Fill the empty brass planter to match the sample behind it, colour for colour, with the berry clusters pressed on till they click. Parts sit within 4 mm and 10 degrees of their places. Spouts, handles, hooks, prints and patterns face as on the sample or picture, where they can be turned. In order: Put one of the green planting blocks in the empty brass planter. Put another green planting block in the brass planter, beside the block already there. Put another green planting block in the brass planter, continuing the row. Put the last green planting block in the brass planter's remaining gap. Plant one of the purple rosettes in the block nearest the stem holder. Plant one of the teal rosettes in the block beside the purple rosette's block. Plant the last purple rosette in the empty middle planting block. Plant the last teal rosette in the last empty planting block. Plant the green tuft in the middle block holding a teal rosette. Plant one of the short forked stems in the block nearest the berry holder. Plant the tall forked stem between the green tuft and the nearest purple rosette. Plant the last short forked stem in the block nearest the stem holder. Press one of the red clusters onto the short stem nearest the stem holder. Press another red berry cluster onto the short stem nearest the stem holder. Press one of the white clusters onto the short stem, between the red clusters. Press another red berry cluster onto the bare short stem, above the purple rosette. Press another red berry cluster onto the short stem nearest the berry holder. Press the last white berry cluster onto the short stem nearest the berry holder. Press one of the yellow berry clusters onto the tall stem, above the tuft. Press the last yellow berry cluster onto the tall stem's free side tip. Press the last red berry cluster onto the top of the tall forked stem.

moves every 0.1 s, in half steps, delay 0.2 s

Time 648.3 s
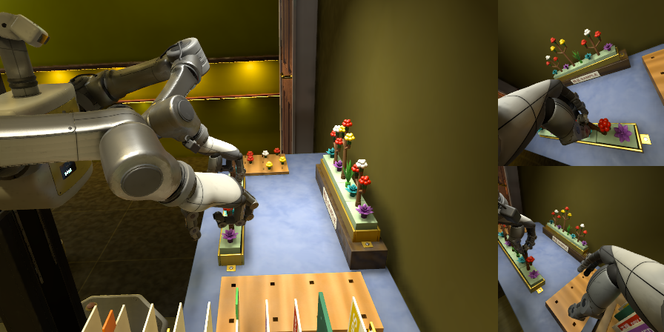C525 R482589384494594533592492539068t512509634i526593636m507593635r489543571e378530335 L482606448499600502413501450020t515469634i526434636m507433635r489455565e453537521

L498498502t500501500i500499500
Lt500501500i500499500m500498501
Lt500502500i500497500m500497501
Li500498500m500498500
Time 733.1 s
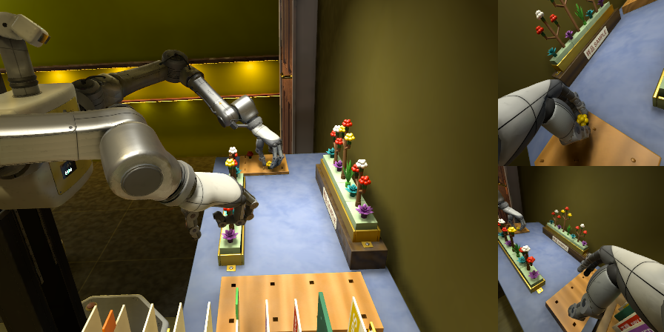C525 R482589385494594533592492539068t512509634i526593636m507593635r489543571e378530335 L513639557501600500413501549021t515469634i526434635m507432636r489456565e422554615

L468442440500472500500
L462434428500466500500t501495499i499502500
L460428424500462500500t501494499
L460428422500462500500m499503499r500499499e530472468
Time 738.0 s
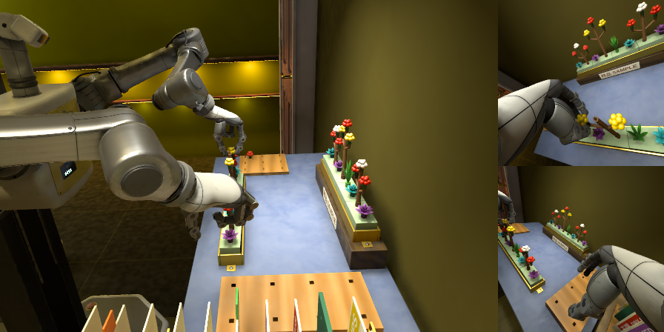C525 R482589385494594533592492539068t512509634i526593636m507593635r489543571e378530335 L482600495500600501413500451020t515468634i526434635m507432635r489456565e448533569

Lt500501500i500498500m500499500
Lt500501500m500498500
Lt500503500i500497500m500497500
Li500497500
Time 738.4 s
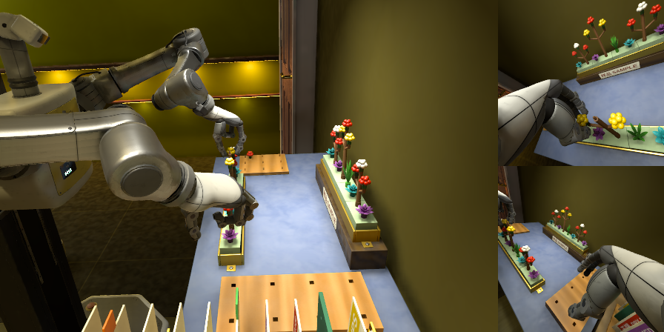C525 R482589384494594533592492539068t512509634i526593636m507593635r489543571e378530335 L482600495500600501413500451024t515471634i526432635m507430635r489456566e448533569

Lt500499500i500497500m500499500r500501503
L498488504m500501500r500501504
L500478506498500500500i500501500m500502500r500501505
L500480504t501496500i500504500m500505500r500500503
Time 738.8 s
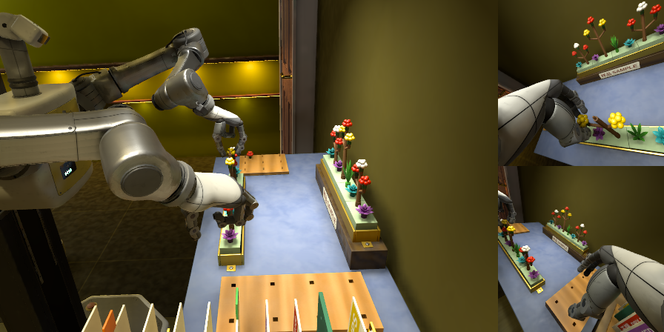C525 R482589384494594533592492539068t512509634i526593636m507593635r489543571e378530335 L482599495500600501413500451027t515471634i526429635m507428635r489457568e448532569

Lt501496500
Lt501496500i500503500
Lt500495499i499502500m500503499
Lt500501500i500501500m500501500
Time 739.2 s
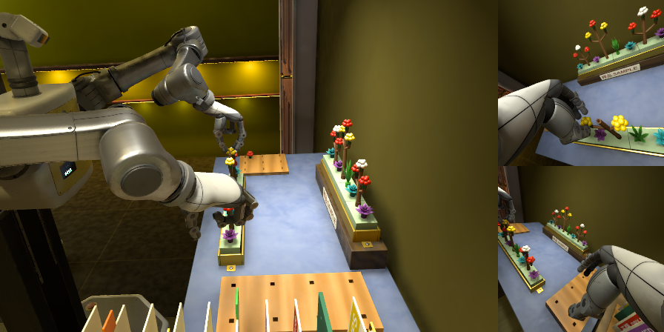C525 R482589385494594533592492539068t512509634i526593636m507593635r489543571e378530335 L482597495500600500413500451019t516467634i526432635m507432635r489457571e448531570

Lt500499500i500501500m500501500
Lt500494499i499503499m500503499r500500498
Lt500501500i500499500m500499500r500500501
Lt500502501r500500501
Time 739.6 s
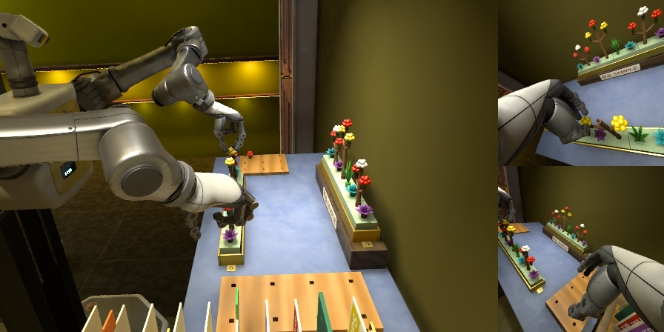C525 R482589385494594533592492539068t512509634i526593636m507593635r489543571e378530335 L483597495500600500413500451015t516465634i526434635m507434635r489457571e448531570

Lr500500501
L498498504500502500500
L498498504500510500500
L498498502498516500500
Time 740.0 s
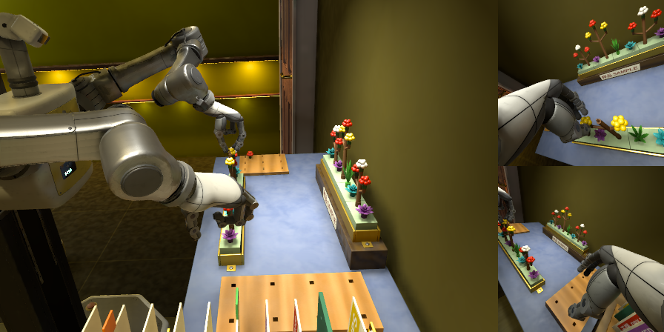C525 R482589384494594533592492539068t512509634i526593636m507593635r489543571e378530335 L483597495500600500413500451017t516466634i526433635m507433635r489457572e448531570

L496498502498512500500
L496500502
hold
Lt500497500i500501500m500502500
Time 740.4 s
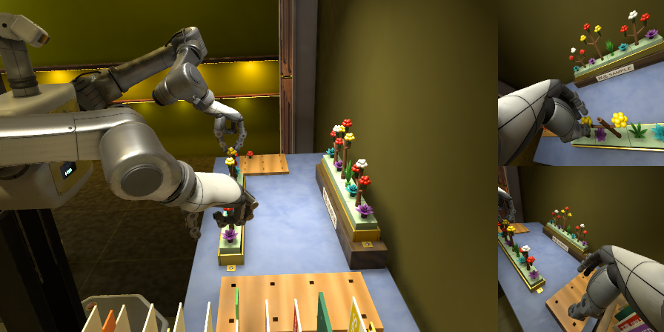C525 R482589385494594533592492539068t512509634i526593636m507593635r489543571e378530335 L482597495500600500409500458017t516466635i526433635m507433635r489457572e447532573

Lt501494500i500504500m500505500
Lt501494500
Lt501494500i500504500m500499500
Lt500499499i500504500m500499499
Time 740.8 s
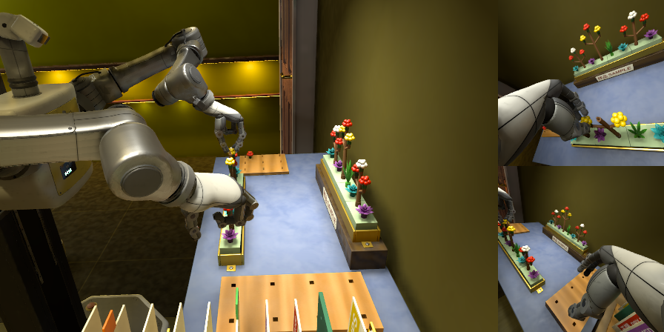C525 R482589384494594533592492539068t512509634i526593636m507593635r489543571e378530335 L482597495500600500409500458012t516463635i526436635m507435636r489457572e447532573

Li500505500
Li500506500
L498498502i499506500
Lt500496499i499501499m500501500
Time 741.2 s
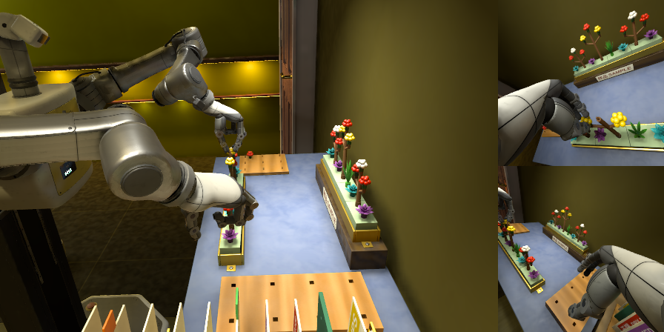C525 R482589384494594533592492539068t512509634i526593636m507593635r489543571e378530335 L482597495500600500409500458010t516463635i526440636m507434635r489457572e447532573

Lt501493498i499502498m500503499r500500497
L498500502
L498502504500496500500t500496499i500502499r500500497
L498506508500492500500m500501500r500500497
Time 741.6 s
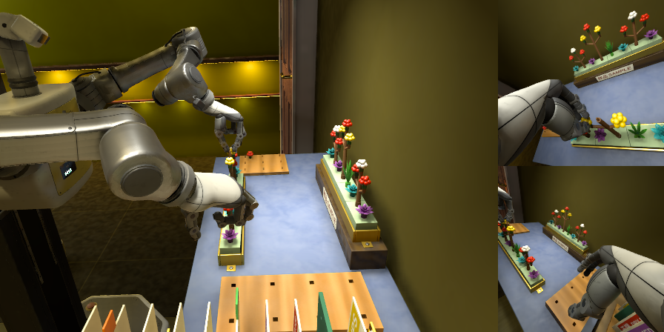C525 R482589385494594533592492539068t512509634i526593636m507593635r489543571e378530335 L482597495500600500409500458007t517461634i526442635m507435635r489457570e447532573

L498510510500492500500t500496499r500499497
L498514510t500496499
L498518508500498500500t500496499
L498524506t500496499
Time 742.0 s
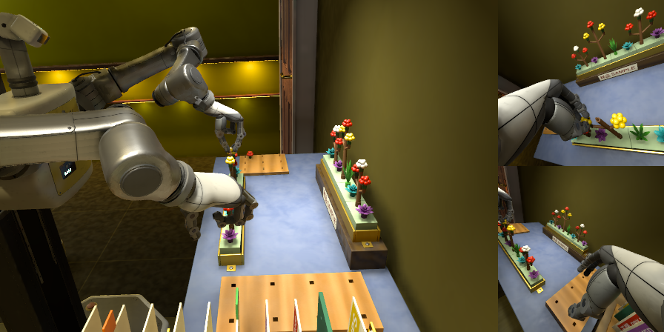C525 R481589385494594533592492539068t512509634i526593636m507593635r489543571e378530335 L483597496500600500411500454006t517461634i526441635m507436635r489456566e447532572

L498528504t500496499r500500499
L496532504t500496499
hold
L498530504
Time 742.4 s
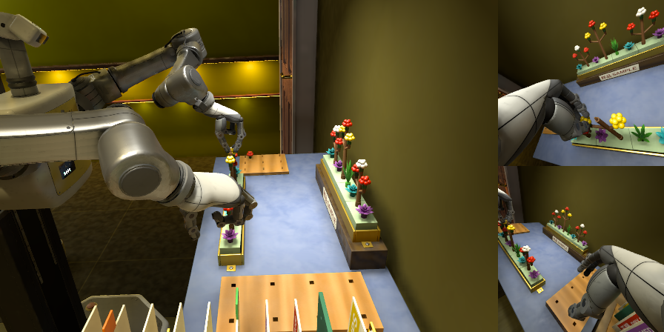C525 R481589384494594533592492539068t512509634i526593636m507593635r489543571e378530336 L483598497501600499411501454006t517460634i527440635m507436634r489456565e447533573

hold
hold
L496518502t500493499i498505499m500502500e502500494
L496506502t501491498i498506498m500503499
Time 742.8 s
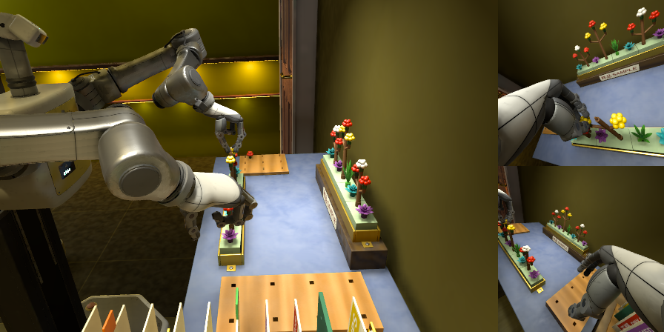C525 R481589385494594533592492539068t512509634i526593636m507593635r489543571e379530336 L483598497502600499411501453007t517461633i527440635m507436634r489456565e447533573

L498498496t501492498i498506498
L496492490t500496499i499504499m500501500r500500501
L494492492t500499500i500501500r500500501
Lt500501500i500499500m500499500r500500499
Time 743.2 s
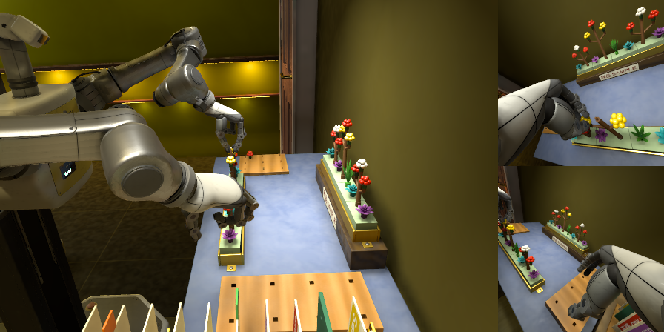C525 R482589385494594533592493539068t512509634i526593636m507593635r489543571e378530336 L483597496500600500411500454006t517460634i526440636m507436635r489456565e447531572

Lr500500499
L498498502t500501500i500498500m500499500
Lt500502500i500498500m500498500
Lt499505500i500492500m500495500r500501503
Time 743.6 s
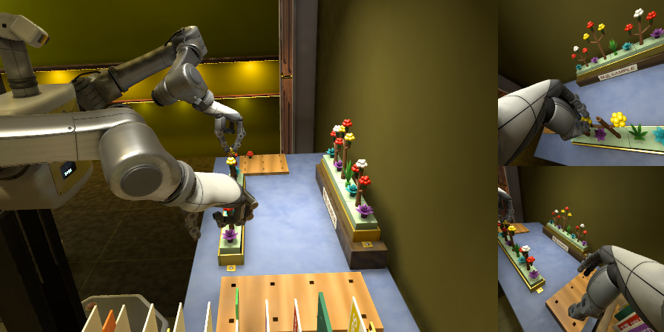C525 R482589385494594533592492539068t512509634i526593636m507593635r489543571e378530335 L482597495500600500411500454008t517461634i526439636m507435635r489456564e447531571

Lt499506500i500492500m500495500r500501505
Lt499505500r500500505
Lm500500501r500500503
Lm500501500r500500502
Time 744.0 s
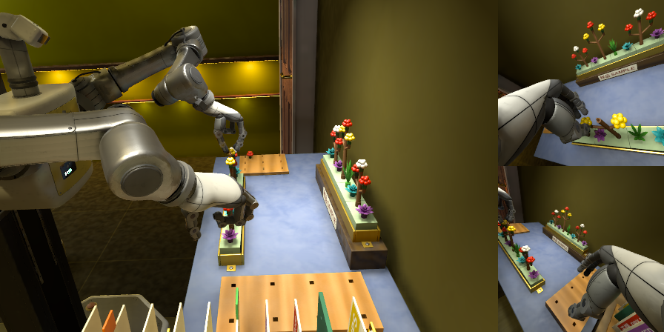C525 R482589384494594533592492539068t512509634i526593636m507593635r489543571e378530335 L482597495500600500411500454020t516466634i526432636m507430635r489457568e447531571

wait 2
L498494502
L498488504
L500480508
L500478516t500502500i500498500m500498500
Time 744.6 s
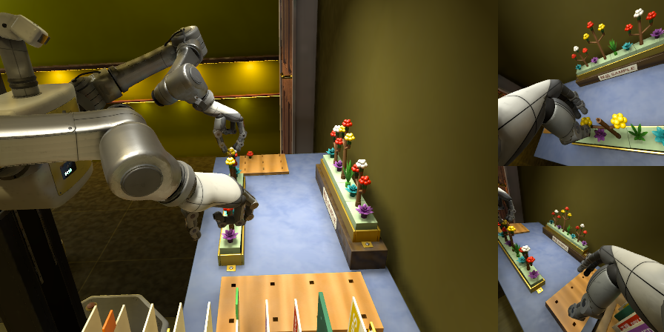C525 R482589384494594533592492539068t512509634i526593636m507593635r489543571e378530335 L482596495500600500411500454021t516468634i526430636m507431635r489457571e447530571

L504486542500502500500t499506500i500495500m500494500
L508498572500504500500t499507500i500493500m500493500
L510516594500506500500
L512528604500506500500e460526586
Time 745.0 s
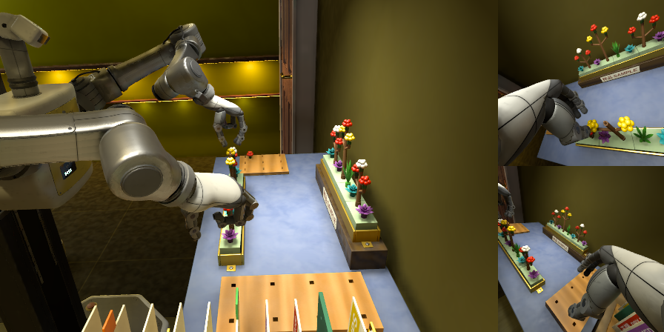C525 R482589384494594533592492539068t512509634i526593636m507593635r489543571e378530335 L483593499500600500411500454026t515470634i526428636m507428635r489457571e445529575

L512538604500506500500e456530584
L512542602500506500500e452532582
L512544600500504500500e450534576
L512546600500504498500e446534572
